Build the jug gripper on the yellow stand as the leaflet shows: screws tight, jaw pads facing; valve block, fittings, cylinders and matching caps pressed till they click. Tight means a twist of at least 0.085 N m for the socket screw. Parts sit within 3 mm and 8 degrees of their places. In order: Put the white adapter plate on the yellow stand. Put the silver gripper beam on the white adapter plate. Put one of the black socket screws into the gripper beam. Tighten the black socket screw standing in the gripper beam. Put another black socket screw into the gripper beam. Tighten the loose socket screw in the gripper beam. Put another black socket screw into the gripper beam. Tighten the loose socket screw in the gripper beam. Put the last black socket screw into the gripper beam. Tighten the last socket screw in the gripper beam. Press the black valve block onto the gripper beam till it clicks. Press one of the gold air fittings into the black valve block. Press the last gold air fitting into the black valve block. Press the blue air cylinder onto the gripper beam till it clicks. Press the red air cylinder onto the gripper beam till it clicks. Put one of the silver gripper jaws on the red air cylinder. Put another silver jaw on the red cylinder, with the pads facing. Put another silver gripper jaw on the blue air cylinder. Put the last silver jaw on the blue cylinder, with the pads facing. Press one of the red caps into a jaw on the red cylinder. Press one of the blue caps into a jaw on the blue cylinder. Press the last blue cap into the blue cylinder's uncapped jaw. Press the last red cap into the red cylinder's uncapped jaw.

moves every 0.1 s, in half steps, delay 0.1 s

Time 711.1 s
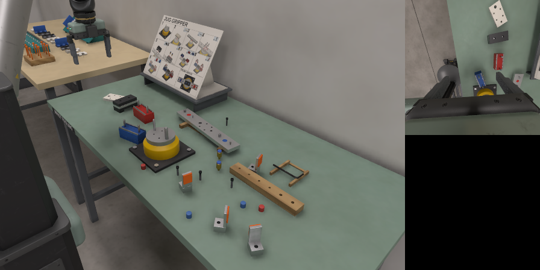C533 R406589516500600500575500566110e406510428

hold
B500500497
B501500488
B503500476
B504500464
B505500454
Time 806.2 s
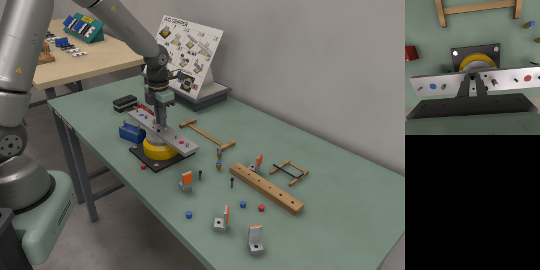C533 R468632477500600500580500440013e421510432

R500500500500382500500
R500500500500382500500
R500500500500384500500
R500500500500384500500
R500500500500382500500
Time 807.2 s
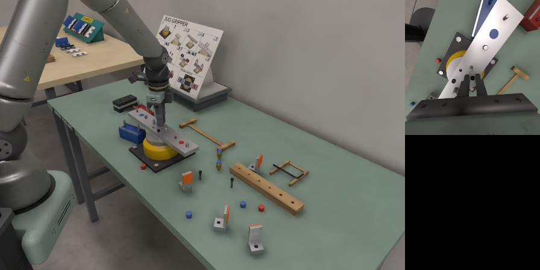C533 R468631478500600500508500600013e432511421

R500502500500418500487
R500500500500452500500
hold
hold
hold
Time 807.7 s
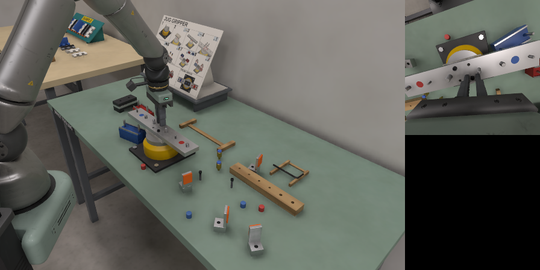C533 R468631478500600500449500586013e436512418

hold
hold
hold
R500500500500550500500
R500500500500600500500
R500500500500616500500
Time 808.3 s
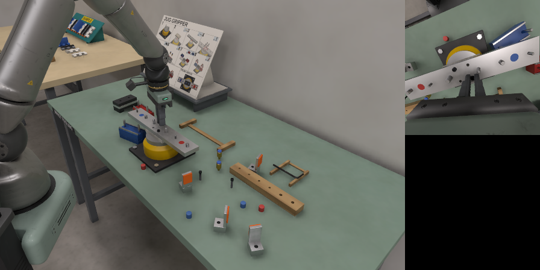C533 R468631478500600500474500597008e434512420

R500500500500616500500
R500500500500616500500
R500500500500616500500
R500500498500618500500
R500500498498618500500
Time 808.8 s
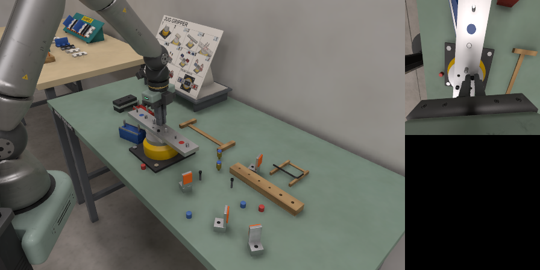C533 R468631478500600500575500566008e427510426

R500500498498616500500
R500500498500616500500
R500500498500618500500
R500500498500618500500
R500500498498616500500
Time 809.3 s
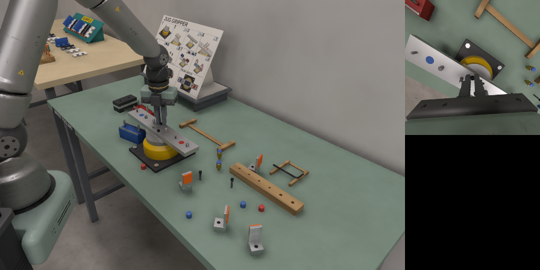C533 R468632478500600500592500460008e421510432

R498500498498616502500
R498500498500618500500
R498500498500618500500
R500500500500616500500
R500500500500618500500
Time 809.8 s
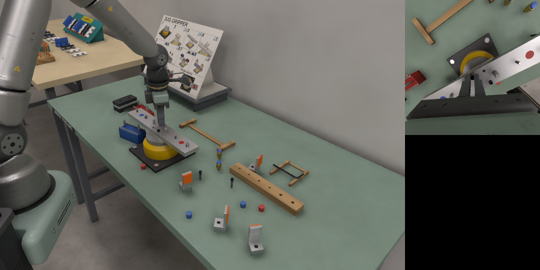C533 R468632478500600500505500400009e414511438

R500500500500618500500
R500500500500618500500
R500500498500618500500
R500500498500618500500
R500502498498618500500
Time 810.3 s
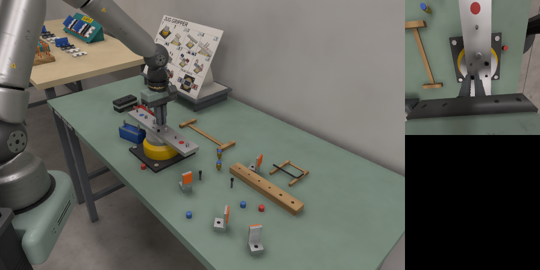C533 R468631478500600501412500452008e407514445

R500502498498616500500
R500502500500602500500
R500502500500582500500e484510518
R500502500500546500500
R500502500500516500500
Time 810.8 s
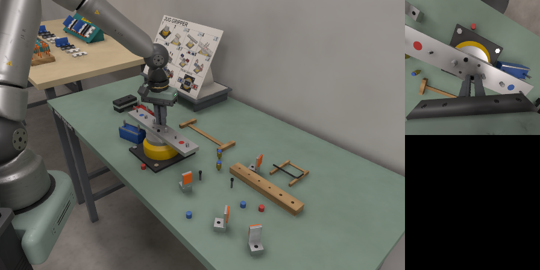C533 R468631478500600500409500541008e402517451

hold
hold
R500502500500498500510
R500502500500498500506
hold
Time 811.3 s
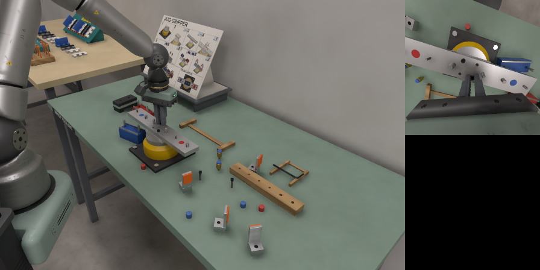C533 R468631478500600500410500544018e402517451

hold
hold
hold
R507474493500490500500
R520450485500476500500
R537450473500456500500
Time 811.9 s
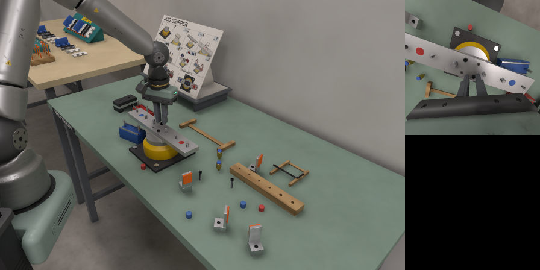C533 R470626476500600500407500536014e402514448

R551464463500436500512
R559478458500426500500
R560488455500424500500
R560498455498424500500
R560504453500424500500
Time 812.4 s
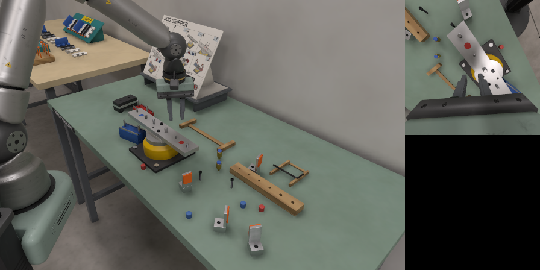C533 R486621464500600500405500469026e414512440

R560508455500424500500
R560510455500424500500
R558514456500424500500
R560516455500424500500
R560520455500424500500
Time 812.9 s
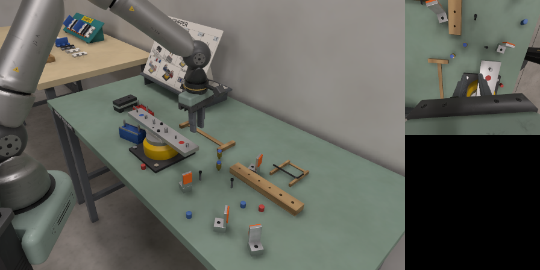C533 R500623453500600500443500418026e426514435

R560524455500424500500
R558524456500424500500
R558528456500426500500
R558532456500426500500
R557536456502428500500
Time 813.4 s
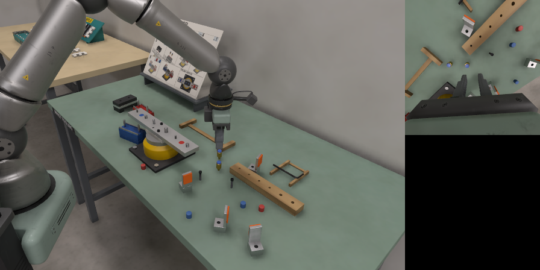C533 R517630441499600499512499401026e442520428

R555542458502430498500
R551546461500434498500
R539548472500452500500
R524542483500472500500
R509524493500486498500
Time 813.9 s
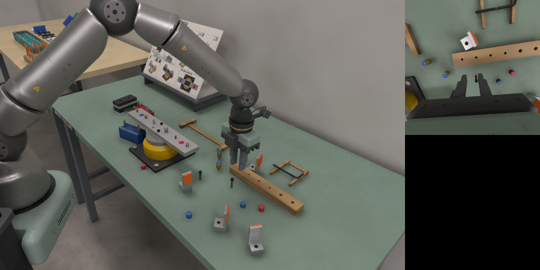C533 R530643431499600500564500423026e458531420

hold
R500500500500500500500
hold
hold
R486494518500476500500
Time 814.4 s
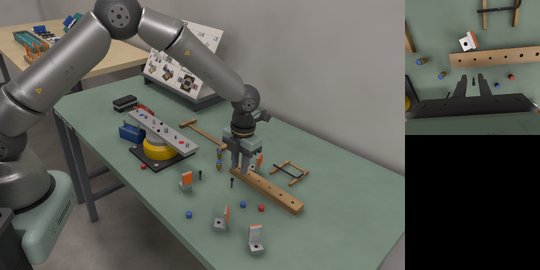C533 R531644431500600500566500425026e459532420

R475488536500450500500
R464488549500432500500
R459494556500420500500
R456500561500414500500
R458506558500416500500
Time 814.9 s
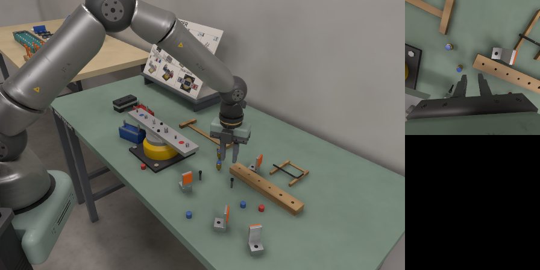C533 R521642444500600500598500481026e454527420

R466510547500432500500
R476510534500452500500
R486508518500476500500
R495504507500492500500
R500500500
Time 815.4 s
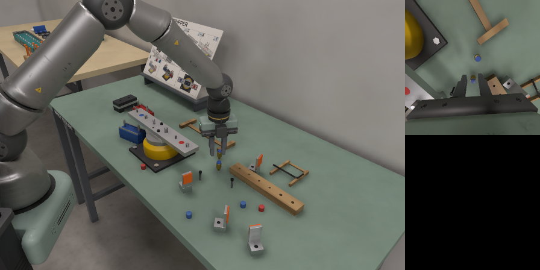C533 R515645452501600499598500520026e454527421

hold
hold
hold
R497472494500496500500
R490442487500490500500
R478424475500478500500
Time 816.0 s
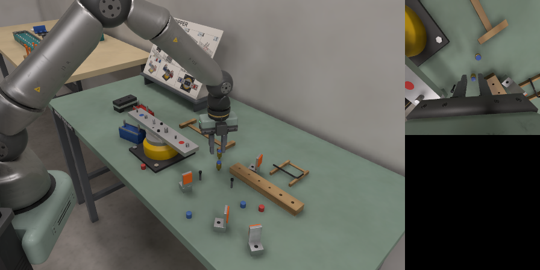C533 R515640451501600500598499522026e453526420

R469428462500466502500
R461458449500458502500
R456498445500454500500
R461542451500456500500
R468570458500464502500
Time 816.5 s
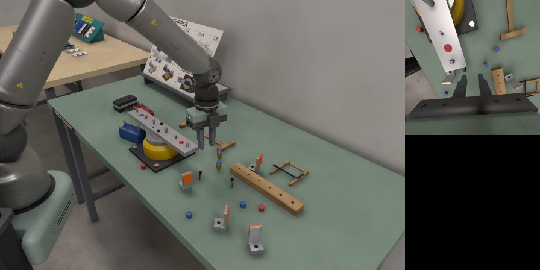C533 R505630439501600500584499555026e443514409

R481572476500480502500
R493554493
R498530498
R500510498500500500500
hold
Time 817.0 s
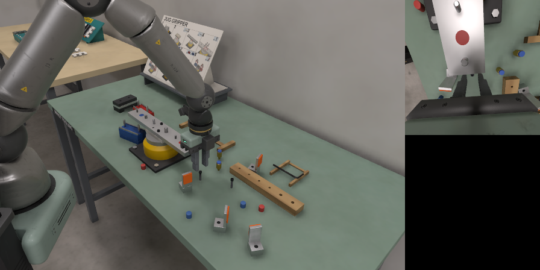C533 R502645434500600500576500565026e448518407

hold
R500514502
R500528502
R502528502
R500518500
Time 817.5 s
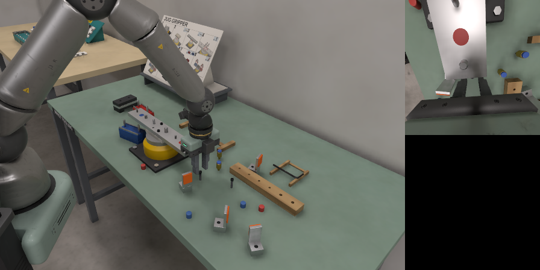C533 R502648435500600500576500565026e450519408

R500508500
hold
hold
R500500500500498498474
hold
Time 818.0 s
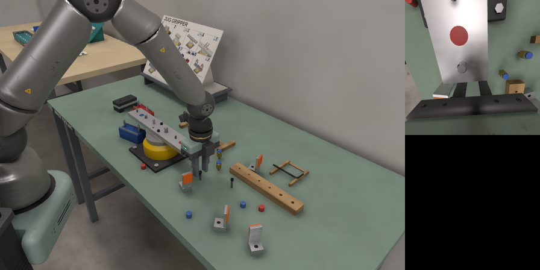C533 R502650435500600500576500566025e451521409

R500500500500500500500
hold
hold
hold
R500468500
R500434500
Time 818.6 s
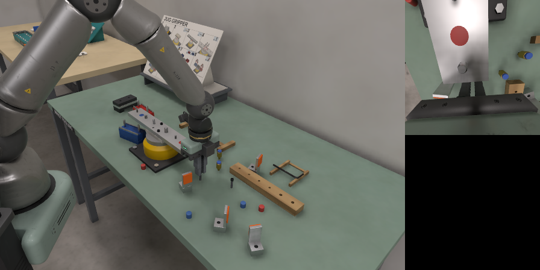C533 R502649435500600500575500566008e450519408

R498406500
R497394505498494502500
R483396521498478502500
R469412541500462500500
R459438554500448500500
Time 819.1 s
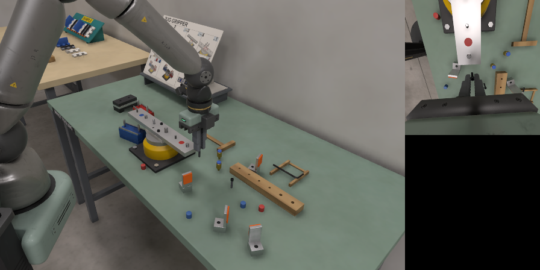C533 R500625437500600500570500571008e437510405

R454460561500438502500
R450478565500434502500
R449486568500434500500
R449496568500432500500
R449504568500432500500
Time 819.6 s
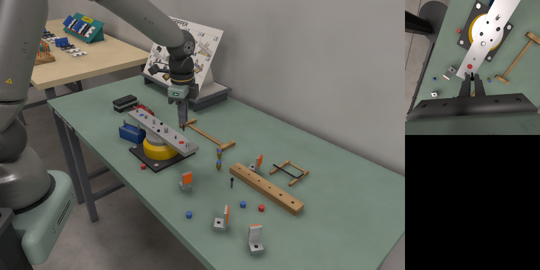C533 R486614455500600500513500599008e428506407

R450512565500434500500
R452520561500438500500
R464526547500452502500
R476528532500468502500
R490518516502486500500
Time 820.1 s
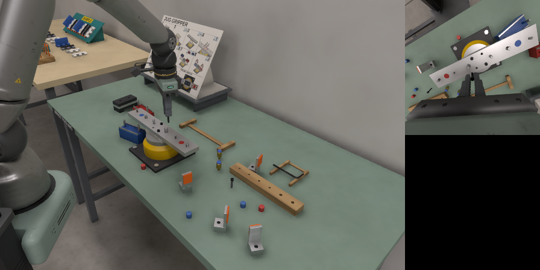C533 R474619471500600499459501591008e431508412

hold
R500500498500500500500
R500500500
R500502500
R500512500
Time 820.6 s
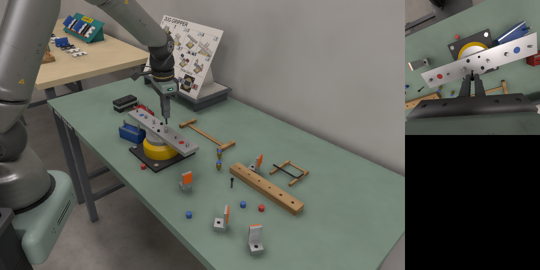C533 R473621472500600500456500590008e432508412

R500522502
R500522502
R500516500
R500516500
R502520500
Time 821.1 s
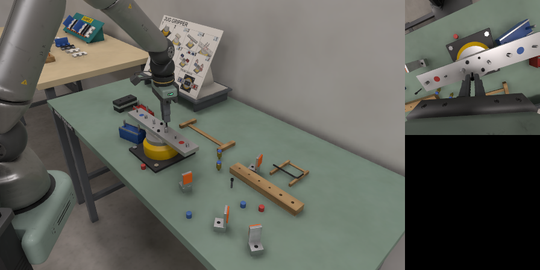C533 R473625472500600500456500590008e434510413

R502522500
R500520500
R500516500
R500514500
R500508500
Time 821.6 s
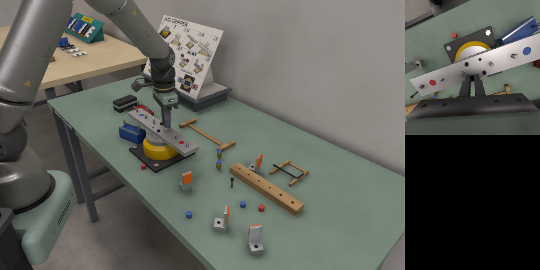C533 R473631472500600500456500590009e437512415

hold
hold
R498502502502550500500
R498502502502600500500
R498502502500616500500
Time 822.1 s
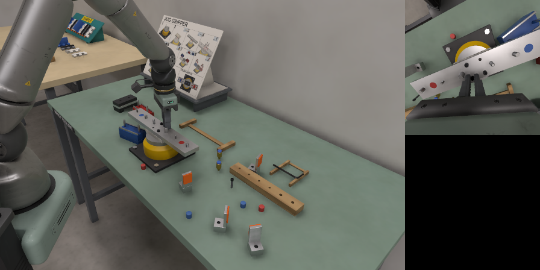C533 R473631472500600500481500598008e435511417

R498502502500618500500
R498502502500618500500
R498502502500618500500
R498502502500618500500
R499502504500618500500
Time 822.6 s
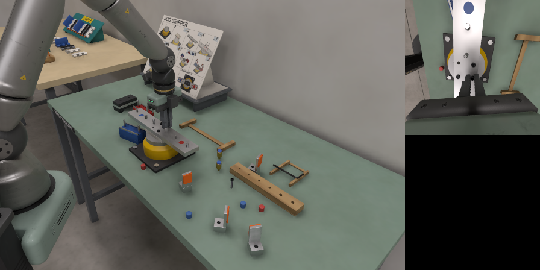C533 R473631471500600500579500561008e428510424

R499502504500618500500
R499502504502620500500
R499502504502620500500
R499502504500618500500
R501502504500618500500
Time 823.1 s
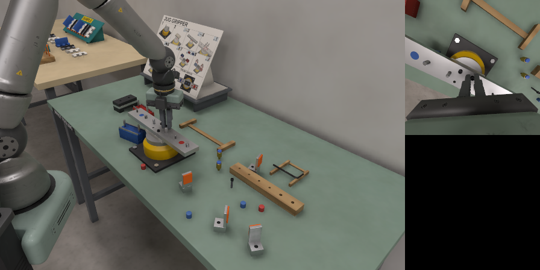C533 R473631471500600500589500454008e423510430

R501502504502618500500e484504518
R501502504502618500500
R501502504500618500500
R500502502500618498500
R500502502500618498500
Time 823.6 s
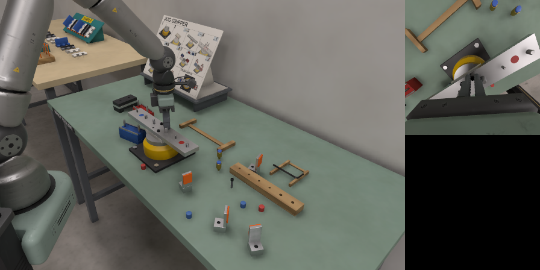C533 R473631472500600499509499400008e418511435

R500502502502620500500
R500502502502620500500
R500502502500618500500
R500502502500618500500
R500502502500620498500
